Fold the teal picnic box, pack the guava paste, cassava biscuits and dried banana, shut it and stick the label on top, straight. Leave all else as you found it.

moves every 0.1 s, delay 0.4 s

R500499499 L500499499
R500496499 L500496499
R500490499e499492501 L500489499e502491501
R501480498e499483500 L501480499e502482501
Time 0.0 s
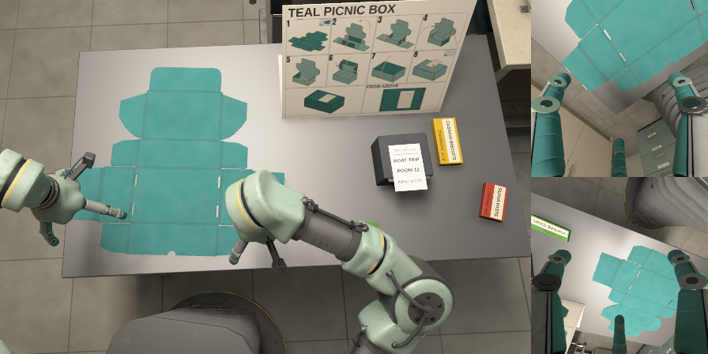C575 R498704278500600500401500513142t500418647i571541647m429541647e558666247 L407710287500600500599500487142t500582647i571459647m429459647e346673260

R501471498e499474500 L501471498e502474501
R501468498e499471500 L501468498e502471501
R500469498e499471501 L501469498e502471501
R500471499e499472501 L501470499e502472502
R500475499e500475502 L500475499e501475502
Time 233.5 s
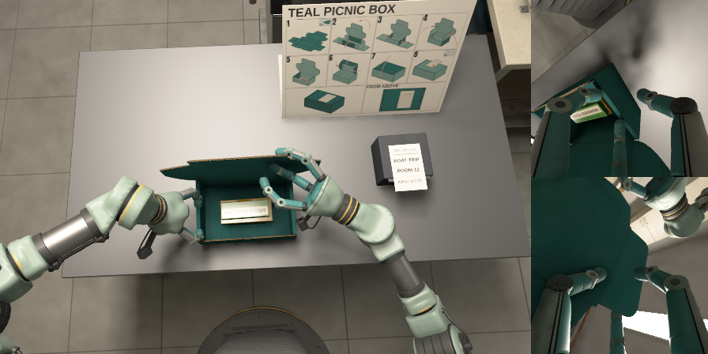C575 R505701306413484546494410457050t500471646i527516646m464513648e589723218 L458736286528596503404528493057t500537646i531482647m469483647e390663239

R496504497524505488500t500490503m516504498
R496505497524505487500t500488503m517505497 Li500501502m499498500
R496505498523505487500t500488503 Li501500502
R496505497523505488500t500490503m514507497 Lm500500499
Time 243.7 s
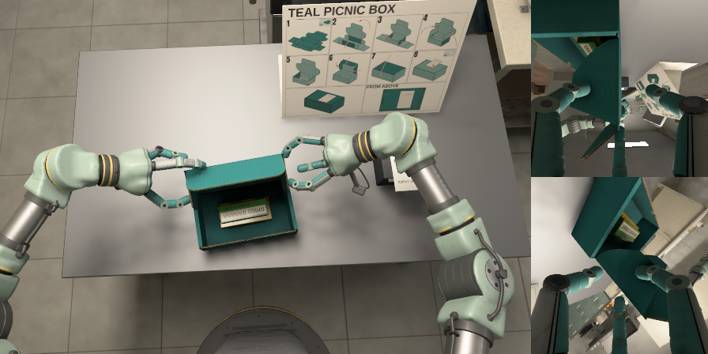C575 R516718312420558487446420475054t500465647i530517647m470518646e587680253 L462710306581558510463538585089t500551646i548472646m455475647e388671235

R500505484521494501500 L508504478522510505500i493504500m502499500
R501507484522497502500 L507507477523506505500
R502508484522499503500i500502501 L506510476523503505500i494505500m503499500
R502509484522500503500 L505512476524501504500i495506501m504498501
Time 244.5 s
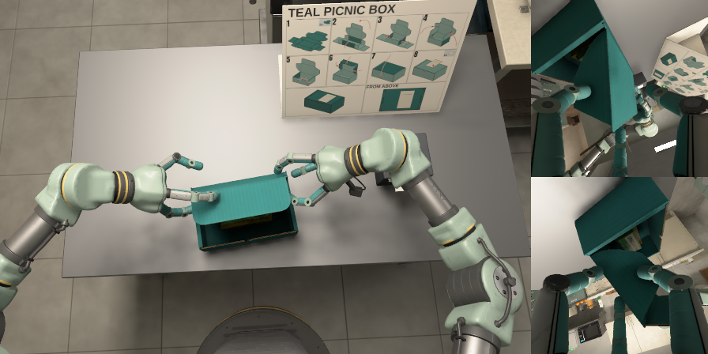C575 R514721305422562496453437438056t500465647i532519647m470518646e597686245 L467712296577562516483495599088t500551646i544472646m453475646e380673228

R501512488523500503500i498500500 L503520481525500503500i499504500m509500500
R501512489521500503500 L503520482523500503500
R501508492515501503500 L502514487517500502500i499501500m509501499
Ri497501499 Li499500500m509501499
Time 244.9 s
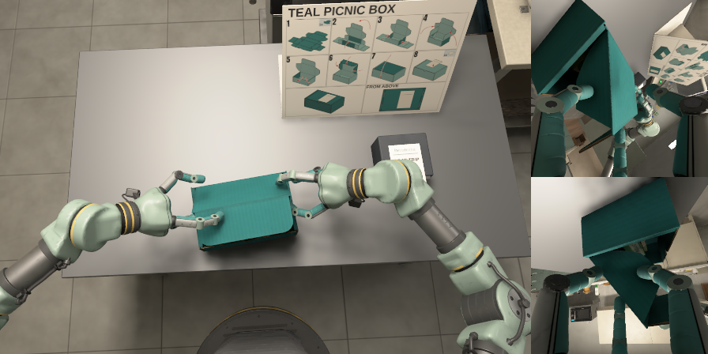C575 R515725301419558511456452424056t500465647i532518647m470518646e604693237 L468717290574559532485469594087t500551646i542475647m452473647e375677220

Li499499500m509501499
L500502499i499498500
Lm508500500
Ri497502500 Li498497500m508500500
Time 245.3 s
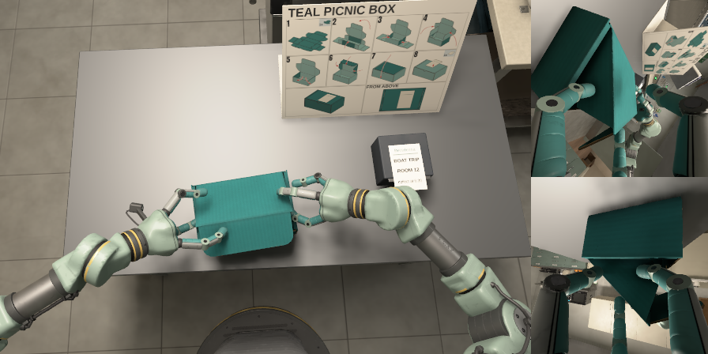C575 R515729299418552523456468416056t500465647i532517647m470518646e608698230 L469722285573552544486448584086t500551646i543478647m454474647e372682214

L499501500i498497500
R505496498498500500500t500498500i498503500m498501500 Li498497500m508501500
R515492497494502499500
R520488496489504498500t500497500i501504500m497501500 Li498498500
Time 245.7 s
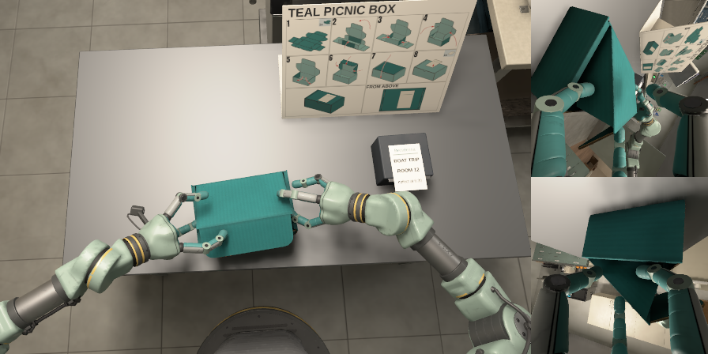C575 R515729299418551524456469415055t500465647i532517646m470518646e608698229 L469722285573551545487446583086t500551646i544477647m456474647e372682213

R517485494483506497500 Li498498500
R510485493480507497500t500497500i504503500m498501500 Lm508502499
R506485492478507496500t500498500i504500500
R504485492477507496500t500497500i504500500m497502500
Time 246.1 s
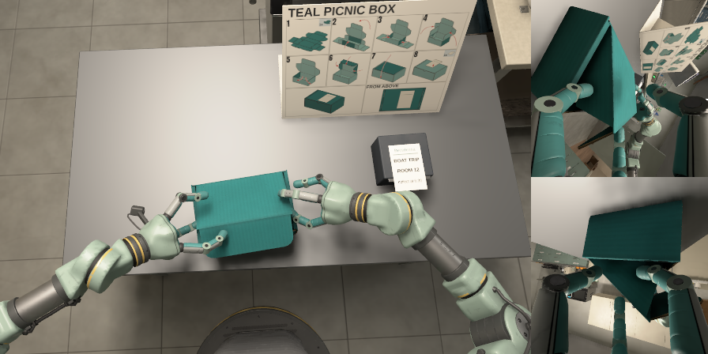C575 R518728298418553523455467417057t500463647i530519647m468519646e610696229 L469722285573551545487446583086t500551646i544475647m456474647e372682213

R503485492477507496500
R503485492477507496500t500497500i503501500m497502500
R503485492477508496500
R503485492477508496500t500497500i504501500m497502500
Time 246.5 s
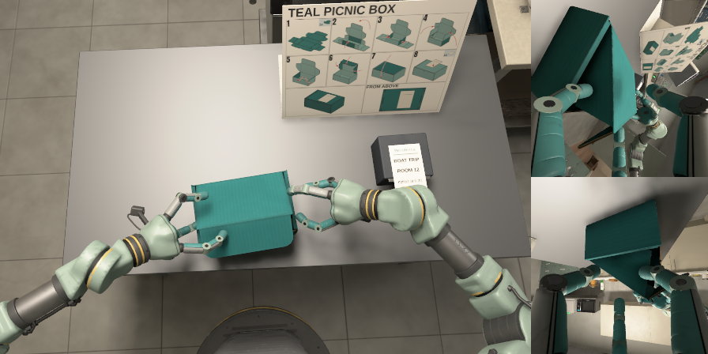C575 R521724296421560517448452429064t500460647i534521647m466519646e612690232 L469722285573551545487446583086t500551646i544474646m456474647e372682213

R502486492477507496500i503501500 Lm507502499
R496491489480506497500t500494500i506503500m494503500 Lm507503500
R485499485484505498500
R476511485490503498500t500493500i505503500m494503500
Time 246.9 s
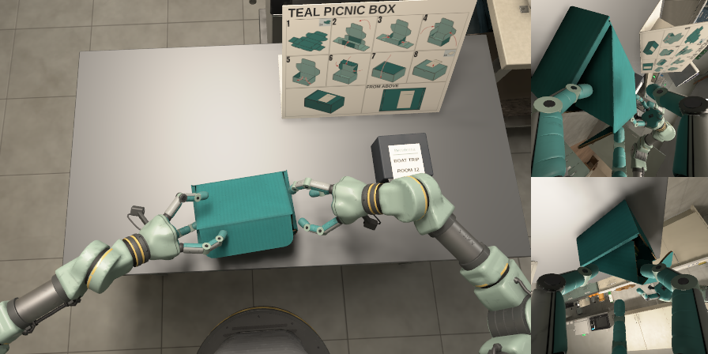C575 R522719293426567505440437451070t500457647i537522646m463522646e611685235 L469722285573551545487446583086t500551646i544474646m456474646e372682213

R473522491
R478524498 L493493503i498500500
R487517500499500500500 L483481508
L480472519498497501500t500501500i499500500m506502500
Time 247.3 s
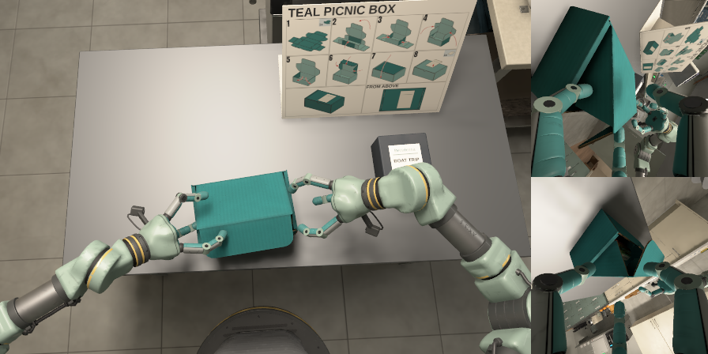C575 R520718290427569497436431467081t500452647i542524647m458524646e609683238 L469722285573551545487446583086t500551646i544474646m456474646e372682213

Ri501500500 L488471531495495501500m503501500e505477520
R500500499 L502478539490492502500t500502500i502500500m495498500
L513488543485489502500m493497500
L520496543482487503500t500503500i504499500m492497500
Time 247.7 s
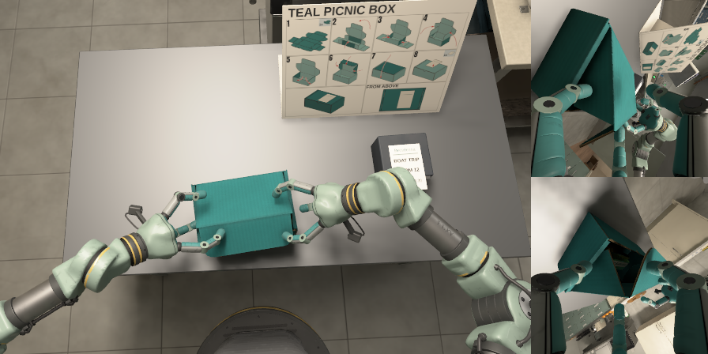C575 R514724289428569495435430470088t500448647i545526646m455526646e604687240 L466720286573551545486446583083t500551646i544473646m460476647e371679213

L522500543481486503500
L523501542481485503500t500503500i503499500m496498500
Ri499498501 L523501542481485503500i502499500
L523501541481485503500t500502500i502499500m497498500
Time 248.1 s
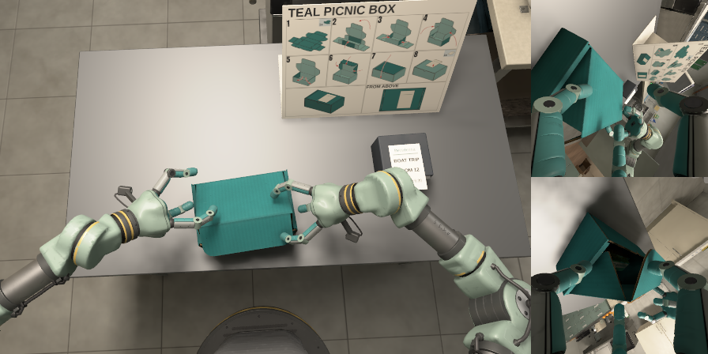C575 R514725289428569495435430470089t500448647i545527646m455526646e604687240 L466714299568558545480456587087t500553646i545474647m457474647e377674224

Ri499497500 L523502541481485503500m498499500
Ri499497500 L525503540482486503500t500502500i502499500m498499500
L530507539483487503500i502499500
L537513532487490502500
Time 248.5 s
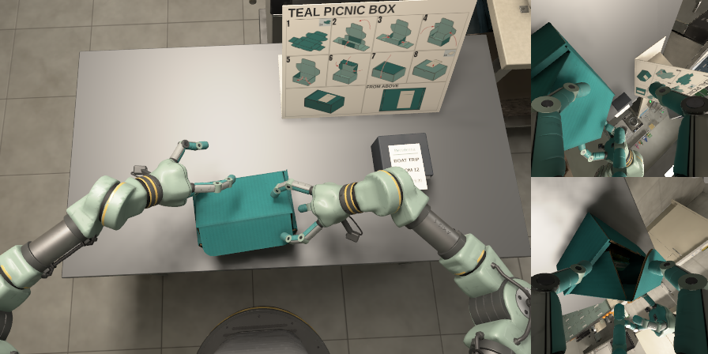C575 R514725289428569495435430470089t500448647i546527647m455526646e604687240 L473715313559569541467474591095t500556646i548472647m452472647e392671239

Ri499497500 L545521522
L550526514497497501500
L552529509
Ri499496500 L547529504
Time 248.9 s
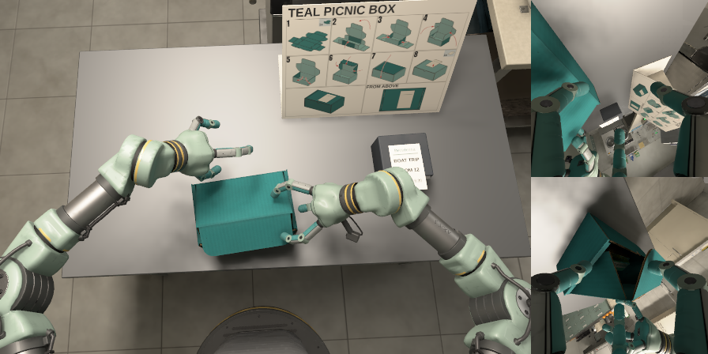C575 R514725289428569495435430470089t500448647i546527647m455526646e604687240 L481717326551579535454491588099t500558646i550471647m450471647e411667250

L538527496
R498501503 L525520491
R497506510i498496500
R495509517502500500500
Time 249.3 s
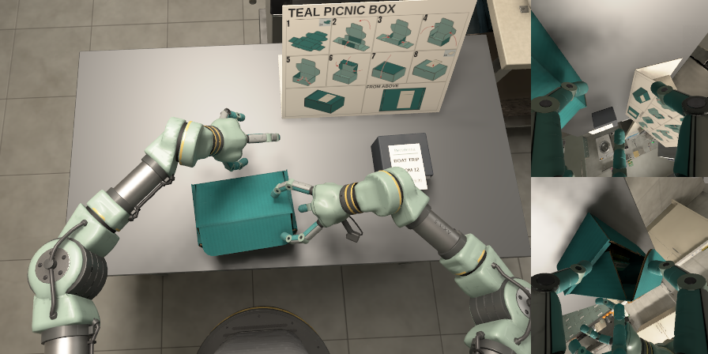C575 R514725289428569495435430470089t500448647i545527647m455526646e604687240 L497726331549581532451495587099t500558646i550471647m450471647e430671254

R494510522505500501500
R495510519507500501500 Li501498500
R497513511506501501500i494497500 Li501497500
R499515502505501501500i492497500 L500500498
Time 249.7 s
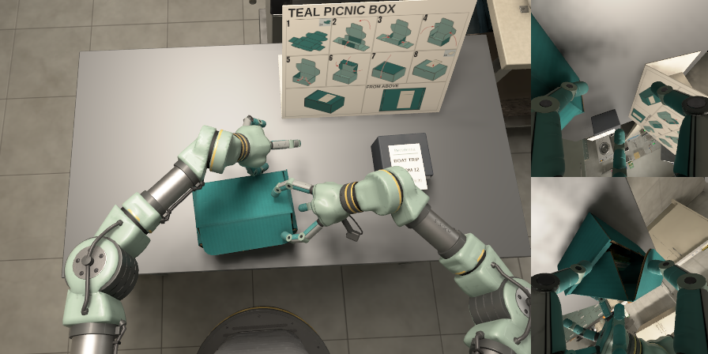C575 R514726291428569495435430470089t500448647i547526647m455526646e603688241 L506732330549581533450495587099t500558646i550473647m450471647e435674254

R500518496504501500500 Li502496500
R500517492i492496500
R500514489499500499500i492496500 Li502495499
R500509488i492495500
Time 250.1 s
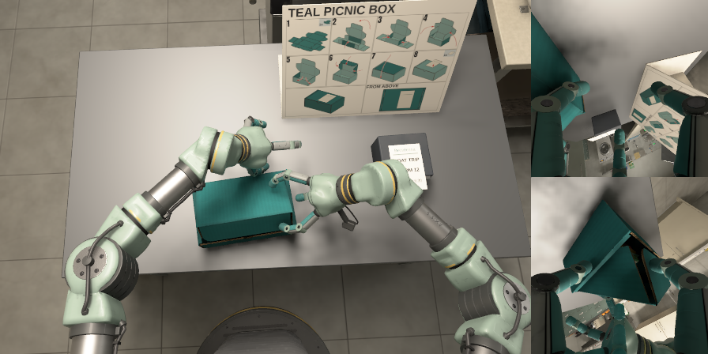C575 R513730296427568499436431466090t500448647i548527646m455526646e600690242 L506733330549581533451495587098t500558646i549473647m450471647e435674254

hold
R500501494499500500500
Rm503500501 Li502496500
R499500497i496497500m504500501 Li502495500
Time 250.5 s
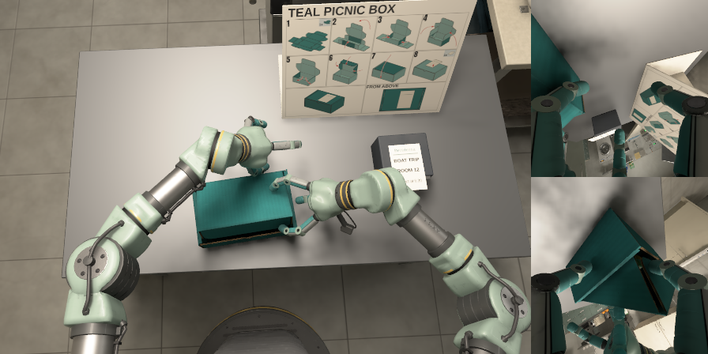C575 R513735294427569500436432466088t500448647i545526646m455526646e601692239 L506733330549581533451495587099t500558646i550472647m450471647e435674254

Ri497497501m505500501
Rm506499501 L499497496t500499500i500498500
Ri497497500m507499500 L495485491499499498500t500494500i493504500m507504500
Ri497497500 L489471484498499497500t500486500i483509499m517510499
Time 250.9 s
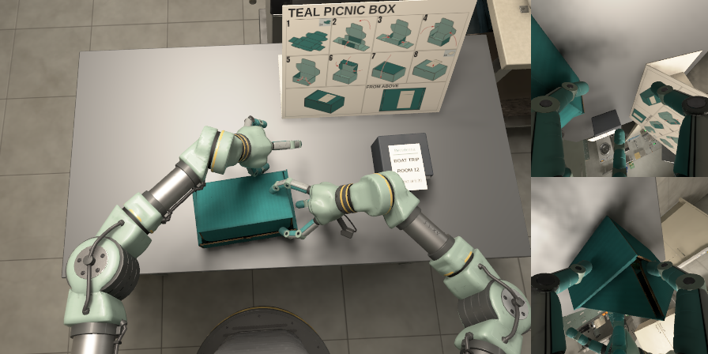C575 R513736293427568499436431466089t500448647i543526646m451527646e602693239 L506733330549581533451495587099t500558646i550472647m450471647e435674254

Rm507498500 L481464472497498495500t500476497i471516494m530517494
L475465461496497494500t500473494i468518490m532519490
Ri497498499m507498500 L471469452495497493500t500502501i505497501m495497501
Rm508498500 L471470448494497492500t500507502i512493504m488493504
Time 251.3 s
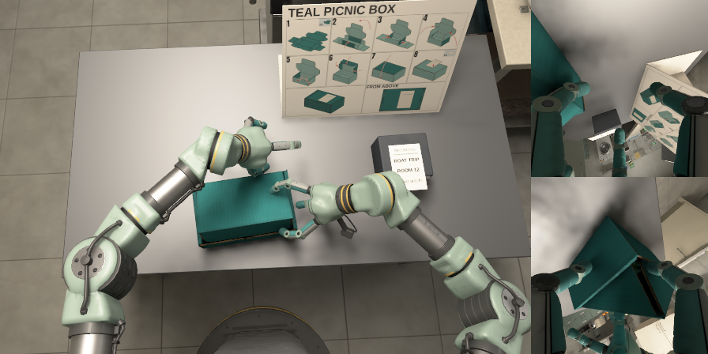C575 R513736293427568499436431467089t500448647i544526647m453527647e602693239 L505730328550581532451496587085t500551647i543475647m457475647e431673254

L470471447494497492500t500509503
Rm508498500 L470474447494497493500t500498500i503499501m497498501
Rm509498500 L468483449495498494500t500497500e450498473
L468495453496498495500e455502472
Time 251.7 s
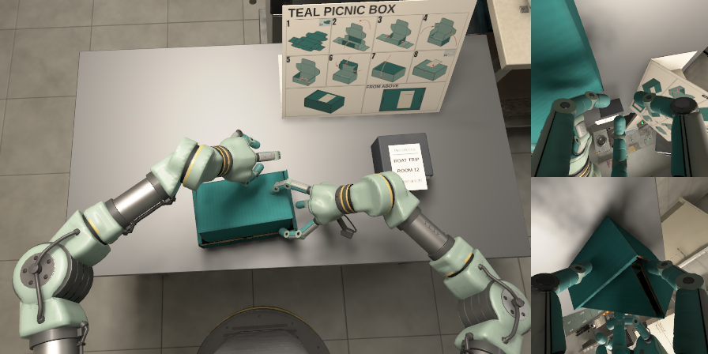C575 R513736293427568499436431466089t500448647i545525647m453527647e602693239 L497719315554578530447503585057t500540646i530482645m470483645e412669250

L475509462497499498500
R500498496i496499500m509498500 L484519471497500501500
R506491491505500500500m510498500 L494525480497500504500
R514484486510501501500 L500526485497499506500
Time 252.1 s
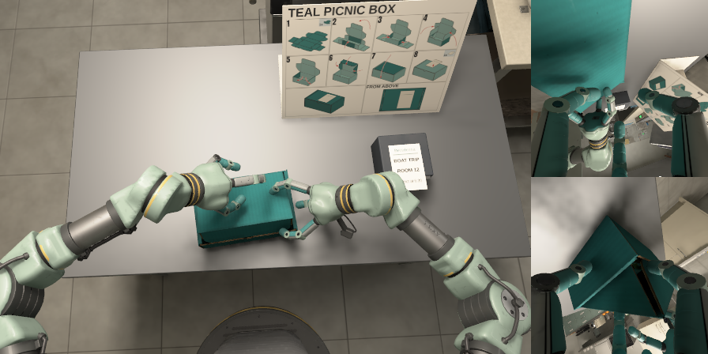C575 R513736293427568499436431466089t500448647i546525647m453526647e602693239 L487713299559576528445512583061t500538646i534481646m466481646e395668241

R525482488511501502500i498500500 L503527488498499508500
R532485493i502501500m497500500 L504527489498499509500
R537488499m493501500 L504527492498499509500
R536491502 L502525495498499507500i504498501
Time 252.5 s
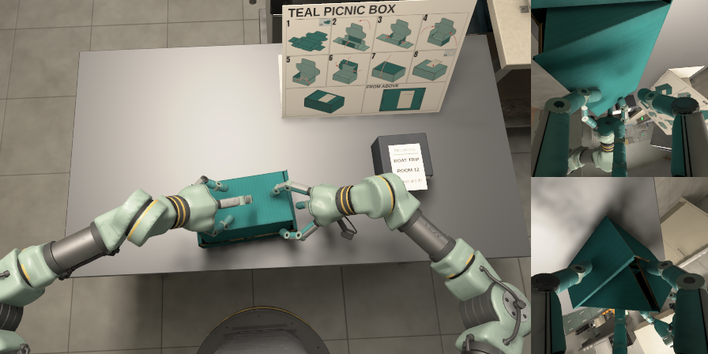C575 R515734291427568502436432464083t500448647i543525647m461525647e605692237 L483720292557578526444513582059t500538646i531481646m467481646e391671238

R526493503 L501522497499499505500i505497501
R514496501 L500518498
Li505497502
L499506498i506497502
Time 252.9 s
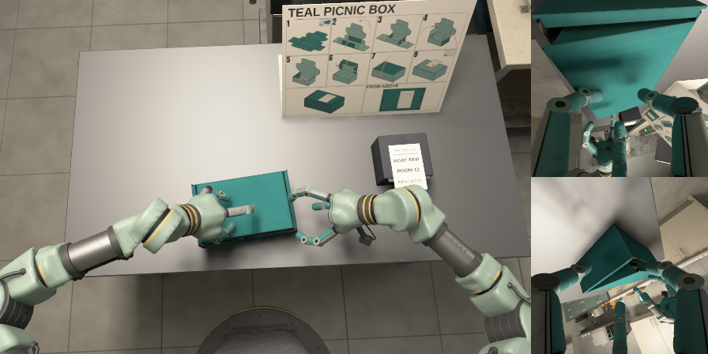C575 R526730290426567507436434460086t500448647i544525647m457525647e613689230 L484729289549584525442510581058t500538646i530483646m467481646e394673240

Li508497503
Li510497503
Li512496503
L501503500i513496504
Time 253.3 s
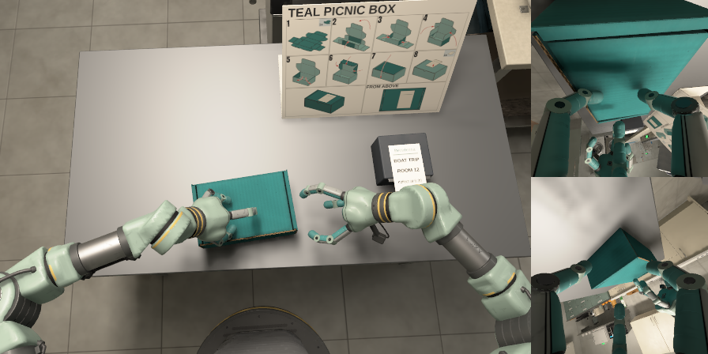C575 R529729290426567507437434460087t500448647i544526646m456526647e615688229 L484733289546585524442509581057t500538646i528482645m467481646e396674240

Li514496504
Li515496504
Li516496504
Li517495504
R500499500 Li518495504
Li519495503
Li519495503
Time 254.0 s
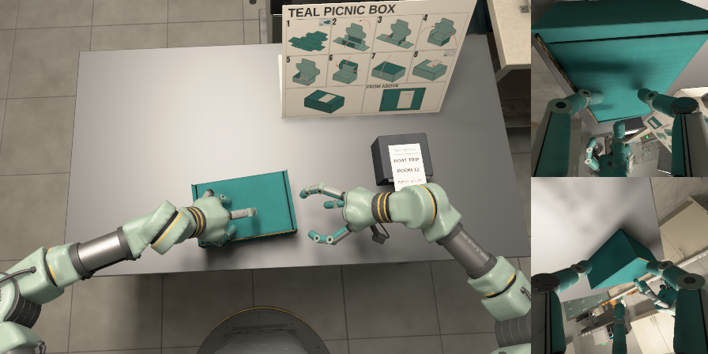C575 R529729291426567507437434460087t500448647i544526646m456526647e615688229 L484733289546585524442509581058t500538646i528482645m467481646e396674240

Li520495503
Li521495503
hold
Li522494503
L500499498t500496500i504500502m504502500
L500487498i500501501
L495474499500501498500t500489501i492505501m510506501
L485461503499504496500t500490500i496502500m509506500
R508498499498503502500t500502500i498499500m502499500 L471463505496508493500t500489500i490506500m510506500
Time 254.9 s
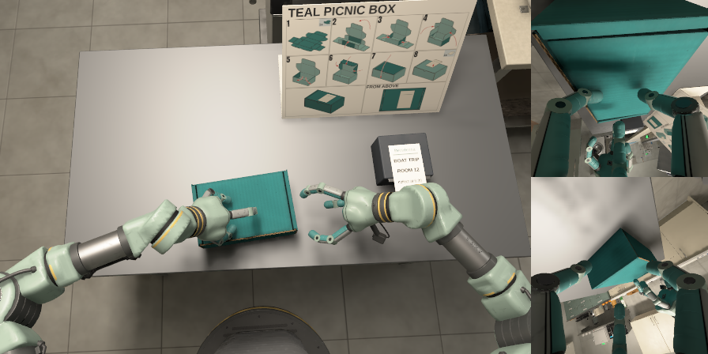C575 R530729291426567507437434460087t500448647i544526646m456526647e615688230 L484732289546585524442509581057t500537646i530482646m467481646e396674240

R522497500495508507500t500505500i493496500m507496500 L458474507494512490500t500497499i495503499m504502499
R537496501492513511500t500505500i496497500m504497500 L449487510492515487500t500490496i484509494m513508494
R545495502490516514500t500505500i496497500m504497500 L445493512492516485500t500494500i495503500m505503500
R549495503489517515500t500505500i496497500m504497500 L444496513492517485500t500498501m502501501
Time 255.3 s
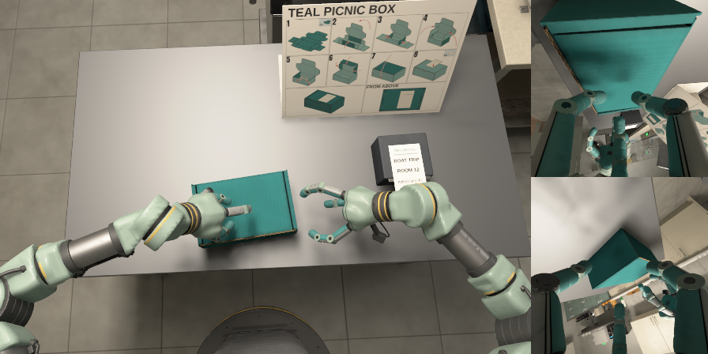C575 R530729291426566507437433461087t500448647i544526647m456526647e615688229 L481724290549584521445512582037t500525646i524486647m477487647e392669239

R549495503489517516500t500505500i496498500m504498500 L445496512492517485500t500500503i501500503m499499503
R550495503489518516500t500510500i496498500m505498500 L454496509494514487500t500497501i497502501m502501501
R549495502489518516500t500505500i496498500m505498500 L471496505496509491500m503502500
R549495502489518516500t500510500i491495500m509495500e510505476 L487497501499505495500t500494500i495503500m504502500
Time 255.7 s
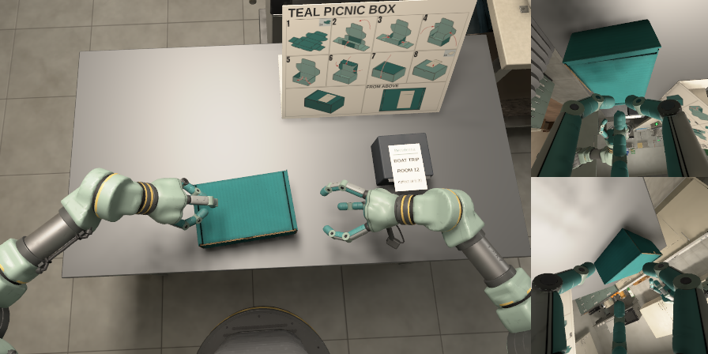C575 R542728292419557513442422477074t500454647i539522647m461522647e621689221 L464721293563578504461527588021t500518646i516491646m484491645e385670234

R549495502489517516500t500503499i495497499m505497499 Lt500495500i495503500m504502500
R549495502489517516500t500503500i498499500m502498500 Lt500495500i495503500m504502500
R549495502489517515500t500505500i496498500m504497500 Lt500495500i495503500m504502500
R548495502489517515500t500511500i490495500m510494500 Lt500495500i495503500m504503500
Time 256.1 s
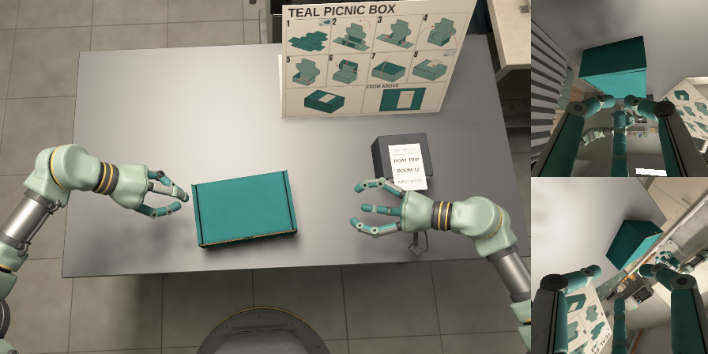C575 R558726293413544523454411498059t500463647i533519647m467519647e626689212 L453720296571570491476536590015t500515647i513493647m486492646e386670234

R548495502489517515500t500508500i493496500m507496500 L499499499t500495500i495503499m504503500
R548495502489517516500t500503499i495497499m505497499 Lt500495500i496502499m504503500
R547495502490518516500t500502500i498499500m502499500 Lm505503500
R539495501491515513500t500504500i496498500m504498500 Lt500494497i493505496m506503497
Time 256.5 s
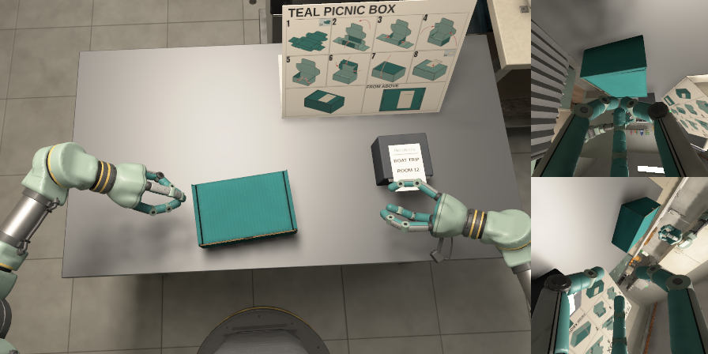C575 R574725295412533535472406517045t500470646i527516647m473515647e629690205 L453720295571569491477536590003t500509647i507496647m491494647e386670235

R525496500t500503501
Rt500504500i496498500m504498500 Lt500495497i494504497m505503497
Rt500504500i496498500m503498500 Lt500494497i493505496m506504497
Rt500503499i497498499m504498499
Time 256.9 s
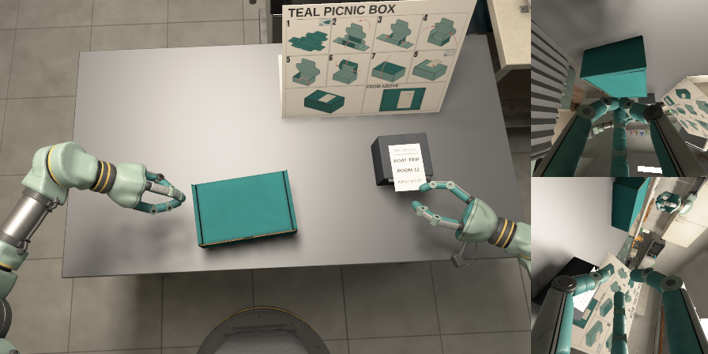C575 R589724296415523548493405532033t500476646i522513646m479512646e631690200 L453720296571569491477536590000t500507648i506496648m493496648e386670235

Rt500502500i498499500m501499500
Rt500502499i497498499m503498499
Rt500500501i500500501m500500501 Lt500495497i493504496
R498498497t500502499i497498499m504498499
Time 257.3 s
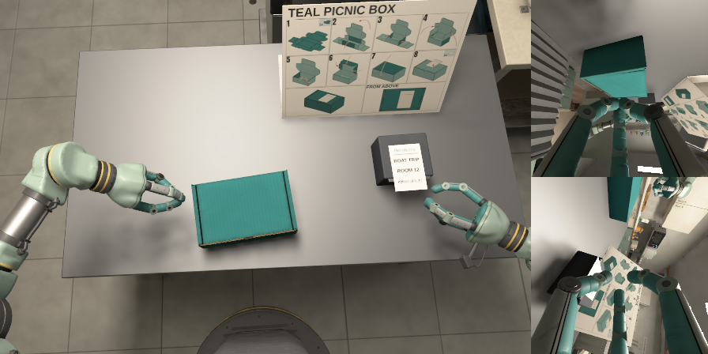C575 R593723297416521551497406534023t500481646i517510646m484509646e631689200 L453720296571569491477536590000t500506647i506496648m493496648e386670235

Rt500499501i501500501m499501501 L499499498m506503496
Li494504496
Lm505503497
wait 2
R498519504
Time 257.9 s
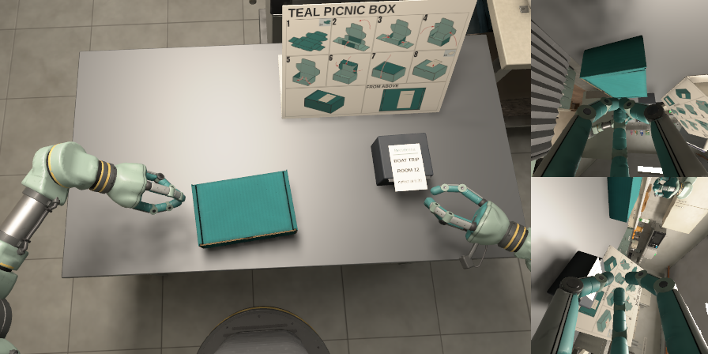C575 R592723296416521551497406534021t500481647i516509646m485509647e631689199 L453720295571569491477536590000t500507647i506496648m493496647e386670235

R497537510500501500500
R495546517 Lt500496498i494503497
R495539523
R495525526
R496512525
R497503517
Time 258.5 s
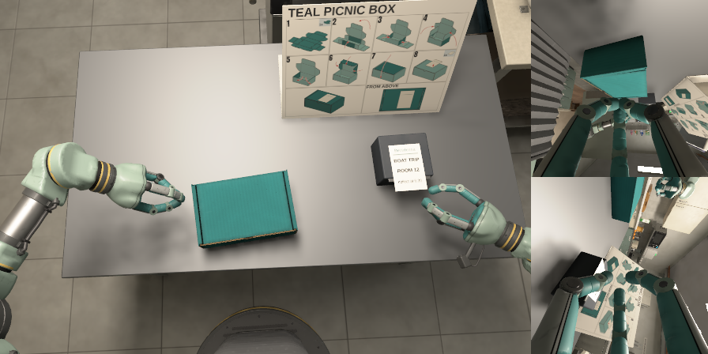C575 R592730298417521551497406534022t500481647i516509647m484509647e627695204 L453720295571569491477536590000t500507647i506496647m493496647e386670235

R498500509 Lm505503497
hold
Rt500505500i496498500m503496500
Rt500506500i495497500m504496500
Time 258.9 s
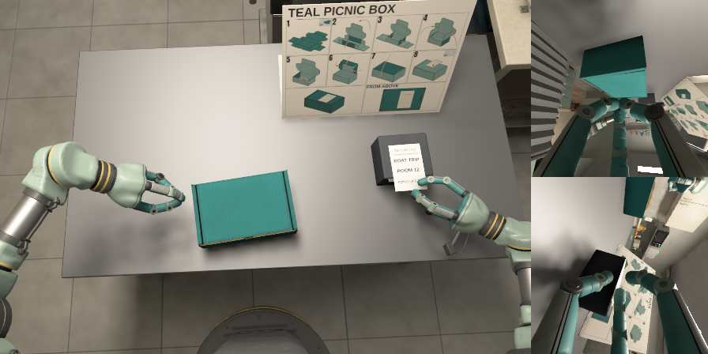C575 R591739306417521551497406534022t500481647i516509647m485511647e619699215 L453720296571569491477536590000t500507647i506495647m493496647e386670235

R499499498500500500500t500506500m504495500
Rt500506500i495497500m505495500
Rt500506500i495497500m505494499
Rt500506500i495497500m505494499 Li495503497
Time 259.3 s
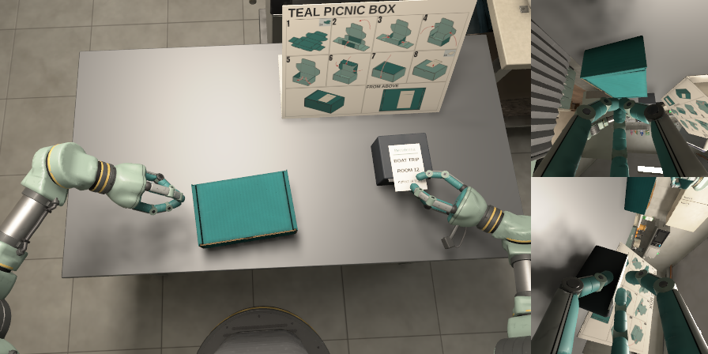C575 R591739308417521551497406534016t500484647i514508647m487510647e618699216 L453720295571569491477536591000t500507647i506495647m493496647e386670234

Rt500506500i495497500m506493499
Rt500501499i495497499m506493498
Rt500504497i496497497m504493496
Rt500508495i491494493m508491493 Lt500497497
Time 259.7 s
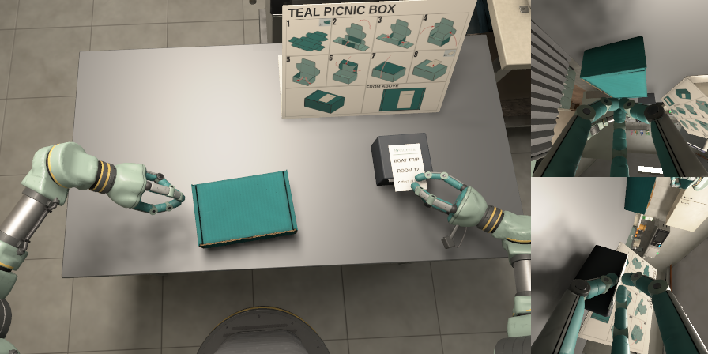C575 R591739308417521551497406534006t500491647i509505647m490509648e618699216 L453720295571569491477536590000t500507647i506495647m493496647e386670235

Rt500513493i487492490m511489490 Lm505502497
Ri487492491 Li495502497
Ri486492491m512489491 Lt500496498
Rm511489492
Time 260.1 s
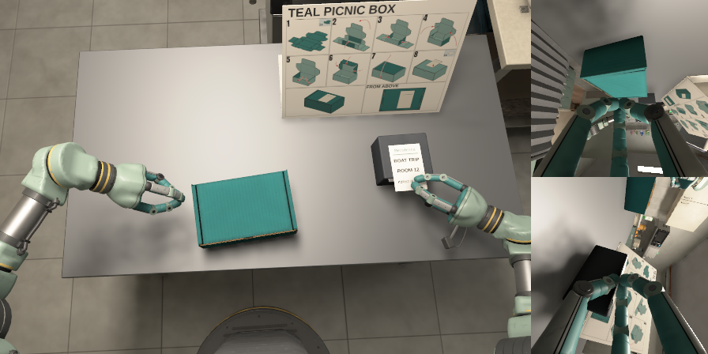C575 R591739308417521551497406534001t500492647i507504647m494508647e618699216 L453720295571569491477536590000t500507647i506496647m493496647e386670234

Rt500511494
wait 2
R499490498499500500500
R499480499497500499500
R499464499496500499500
R498452500495500499500t500509495i489493493m509491493
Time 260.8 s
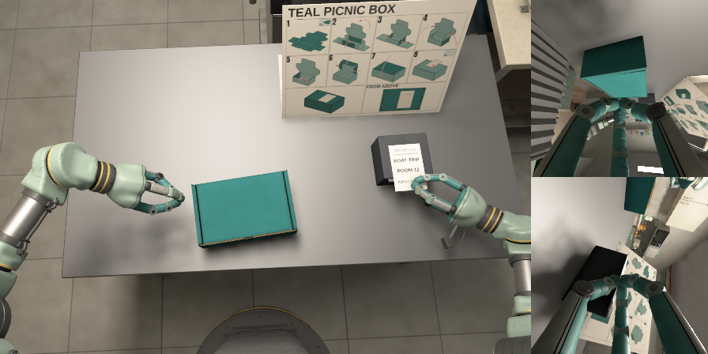C575 R591739308417521551497406534000t500493646i506504646m495507646e618699216 L453720295571569491477536590000t500507646i506495647m493496647e386670234

R493442499494500500500t500508496i490495494m508492494
R484441498493500501500t500507496m507493495
R466455493493501502500
R449473488493501503500
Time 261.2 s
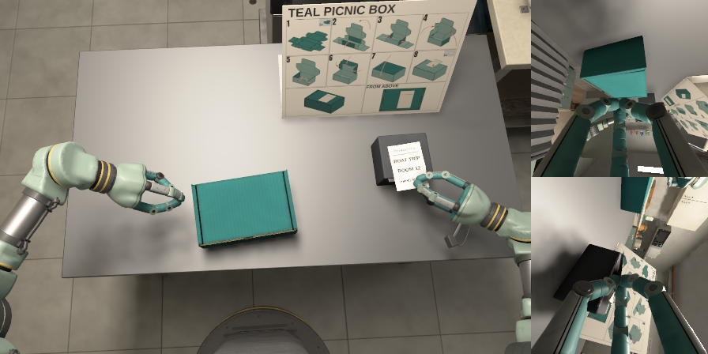C575 R591729308417524550496408539000t500493646i506503646m495506646e623694213 L453720295571569491477536590000t500507646i506495647m493496647e386670234

R437488483493501503500e504504488
R432494481493501504500e500507492
R431496481493501504500e498508497
R430497481493501504500
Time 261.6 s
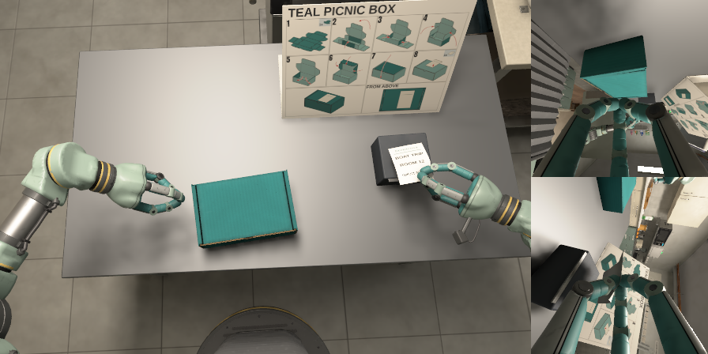C575 R582716307417527549498411545000t500493646i506503646m495506646e629687208 L453720295571569491477536590000t500507646i506495647m493496647e386670234

R430497481492501504500
R430496481492501504500
R431496481493501504500
R433497482493501504500
